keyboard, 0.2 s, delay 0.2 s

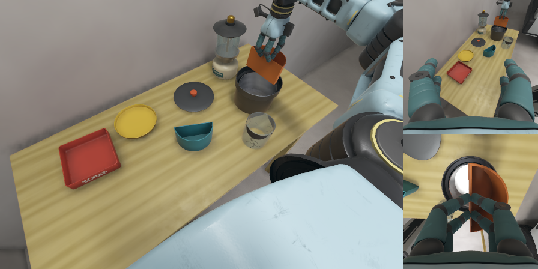R 226 405 579, 0 100 0, 78 0 62, 0, tips 19 -6 130, 19 7 131, -19 6 131, -19 -7 131. L -399 182 15, 36 47 80, 90 5 -43, 112, tips 19 66 131, 19 -66 131, -19 -66 131, -19 66 131. Base. Head -35 58. Camera 632, 0 85 53, 100 0 0

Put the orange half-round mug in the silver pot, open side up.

R> f1
